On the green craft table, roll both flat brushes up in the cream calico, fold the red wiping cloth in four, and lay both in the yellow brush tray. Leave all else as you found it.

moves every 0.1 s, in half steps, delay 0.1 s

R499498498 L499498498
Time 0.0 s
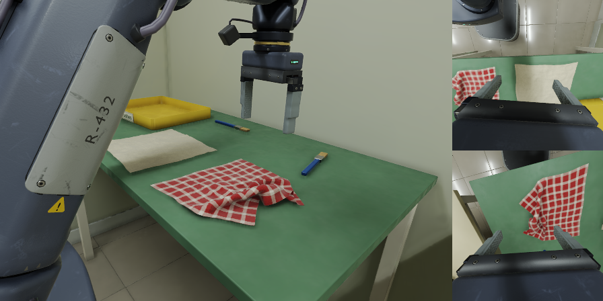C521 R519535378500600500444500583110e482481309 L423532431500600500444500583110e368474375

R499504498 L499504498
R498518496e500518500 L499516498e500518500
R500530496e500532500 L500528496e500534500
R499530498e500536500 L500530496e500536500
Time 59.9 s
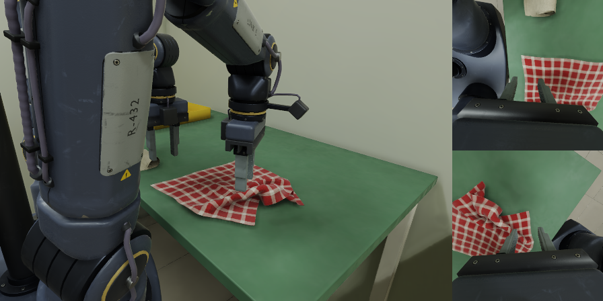C521 R510563369500600500469500405043e480479301 L465563400500600501580500560043e394478423

L498500501
hold
hold
hold
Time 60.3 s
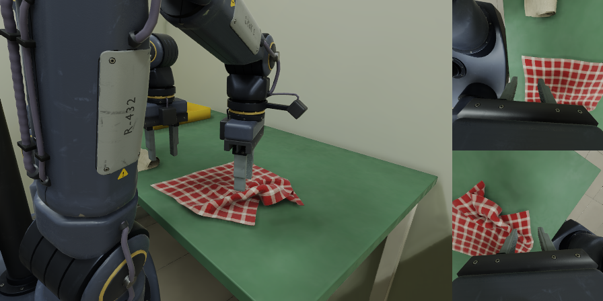C521 R510563369501600500469500405043e479479301 L464563400500600501580500560043e394478423

R498510501 L497510499
R499526503500498500500 L497526499500498500500
R501548506 L498548501
R502562508500496500500 L500562500500496500500
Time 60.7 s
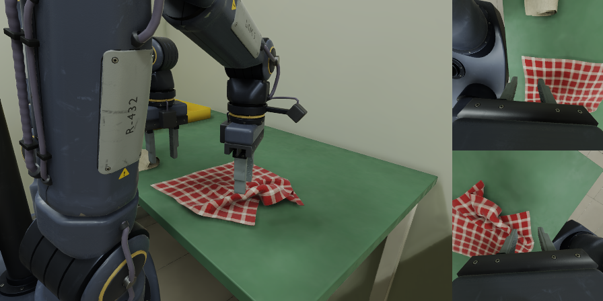C521 R510565370501600500469500405043e480479302 L464565400500600501580500561043e395478422

R503568510 L498568501
R502568508500496500500 L498566501500496500500
R499554507 L498554501
R499536503 L499536498
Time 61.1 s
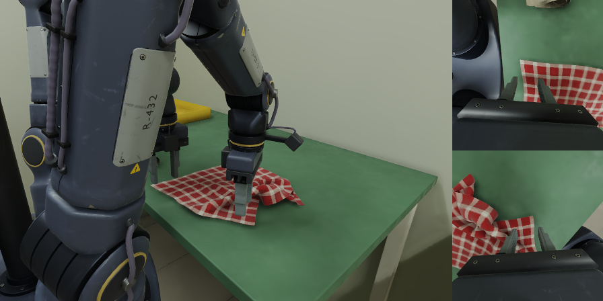C521 R510579371500600500472500404043e485479310 L464579401500600500578500563043e403477420

R498522501 L498522496499500498500
R497512499 L497512499
R497504499
hold
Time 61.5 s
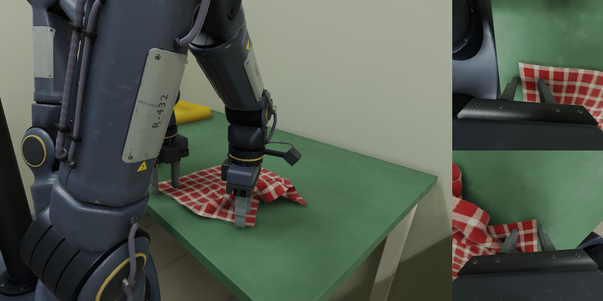C521 R510585372501600500472500404043e487479314 L465585400500600500578500563043e407477419

hold
R497504499499500503460 L497504499500500500460
R497504499499500503460 L497504499500500500460
R497504499498500501490 L498504501499500503460
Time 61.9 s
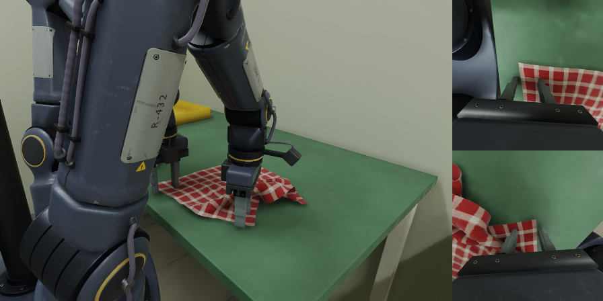C521 R510585372501600500472501404043e487479313 L465585400501600500578499563043e407477419

R497504499498498501490 L498504501499500503460
R498504496498498501490
R497504495498500501492 L495504498
R498504496500500500495
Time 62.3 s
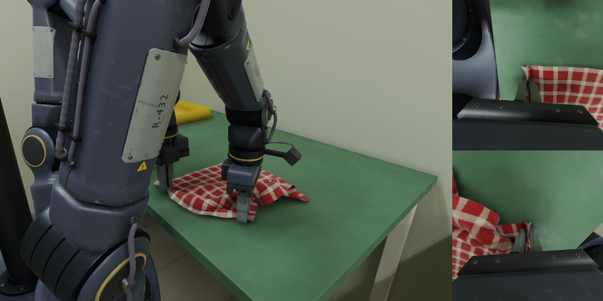C521 R510585372500600500473500404004e487480313 L465585401501600500578499563003e407477419

hold
R497504499498500501500
hold
hold
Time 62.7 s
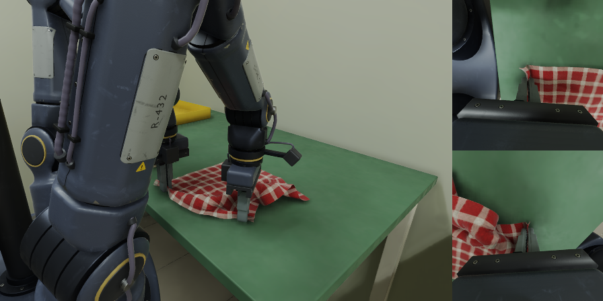C521 R510585372501600501473501404002e487480313 L465585401501600500578499563003e407477419

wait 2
R501492497500506500500 L501492502500500500500
R505478497502514499500 L506478508
R513458498504524498500 L516458514501500497500
R518440500504532495500 L523442519503500496500
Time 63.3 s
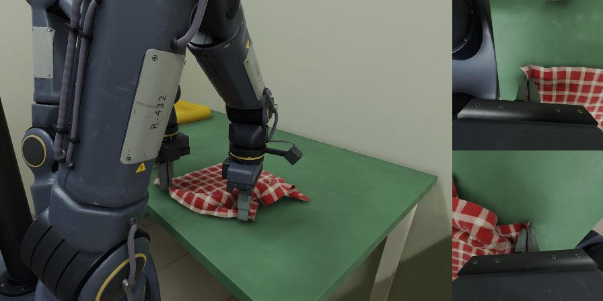C521 R511583372501600500468501405002e486479312 L466583401501600500578499563003e406477420

R521432503504536495500 L531432525504500495500
R527430504505534497500 L535430529506500495500
R535428511507528496500 L544426538506500495500
R540424518506524495500 L554424544507500492500
